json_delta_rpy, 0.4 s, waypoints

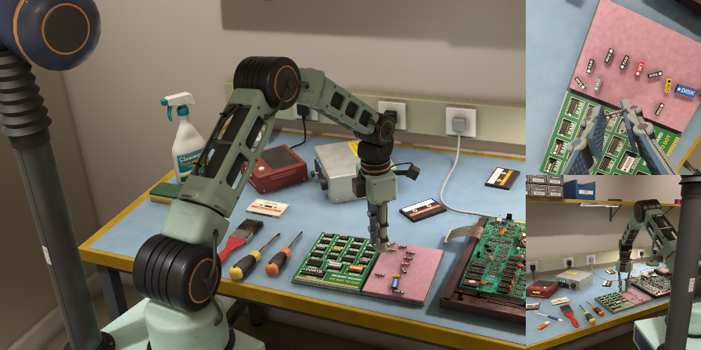R 610 -6 886, 0 -1 -100, -60 -80 1, 24. Base. Camera -585 -769 1815, 65 60 -46, 63 -77 -10

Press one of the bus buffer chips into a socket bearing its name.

{"arm": {"position": {"x": -34.7, "y": 75.5, "z": -0.4}, "rotation": {"roll": 0.5, "pitch": 0.3, "yaw": 25.7}, "grip": 0.00}, "base": {"forward": -0.2, "left": 0.1, "turn_left": 0.0}}
